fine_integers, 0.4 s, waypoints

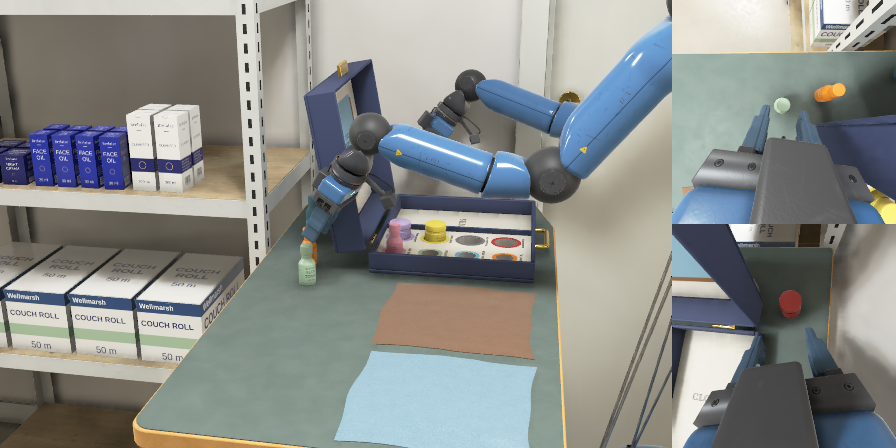R 715 -188 115, 55 29 -79, 47 -89 0, 58. L 703 345 115, 50 0 -87, 1 -100 1, 40. Base. Camera 1 1694 661, 42 -85 -33, -90 -43 -2
71500,-18786,11473,-27495,-6800,-9487,5800,70270,34501,11457,30320,149,8104,3970,0,0,0

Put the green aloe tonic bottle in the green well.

71494,-18789,11484,-27492,-6801,-9489,5800,72730,34674,7685,30424,253,8127,3970,-6,7,-2
